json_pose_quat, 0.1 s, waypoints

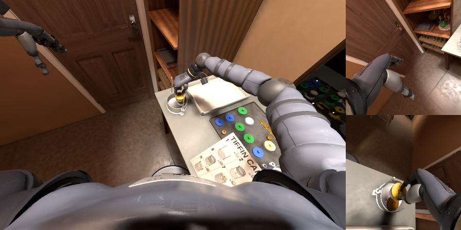R 578 -44 950, 0 0 -100, -15 99 0, 2, tips 15 35 124, 16 58 126, 7 45 63, -10 43 56, -22 41 51. L 480 401 1242, 0 0 -100, -100 0 0, 96, tips 15 12 123, 21 -106 124, 4 -106 125, -13 -107 122, -28 -104 102. Base. Camera 117 0 1484, 51 0 -86, 0 -100 0
{"right": {"position": [0.578, -0.044, 0.950], "rotation": [0.001, -0.076, 0.997, 0.000], "gripper": 0.002, "thumb": [0.015, 0.035, 0.124], "index": [0.016, 0.058, 0.126], "middle": [0.007, 0.045, 0.063], "ring": [-0.010, 0.043, 0.056], "little": [-0.022, 0.041, 0.051]}, "left": {"position": [0.480, 0.401, 1.242], "rotation": [0.000, 0.707, -0.707, 0.000], "gripper": 0.096, "thumb": [0.015, 0.012, 0.123], "index": [0.021, -0.106, 0.124], "middle": [0.004, -0.106, 0.125], "ring": [-0.013, -0.107, 0.122], "little": [-0.028, -0.104, 0.102]}, "base": [0.000, 0.000, 0.000]}

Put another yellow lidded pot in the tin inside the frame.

{"right": {"position": [0.562, -0.026, 0.924], "rotation": [0.001, -0.089, 0.996, 0.001], "gripper": 0.000, "thumb": [0.016, 0.047, 0.120], "index": [0.017, 0.046, 0.121], "ring": [-0.010, 0.042, 0.056], "little": [-0.022, 0.042, 0.051]}}
